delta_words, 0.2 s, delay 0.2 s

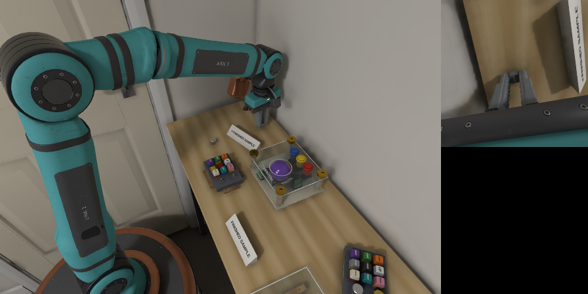R 101 610 730, 0 100 0, -84 0 -54, 16. Camera 632, -5 70 71, 100 7 0

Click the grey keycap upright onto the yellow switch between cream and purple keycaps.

R left 43 up 39 near 53 cw 3 close 16
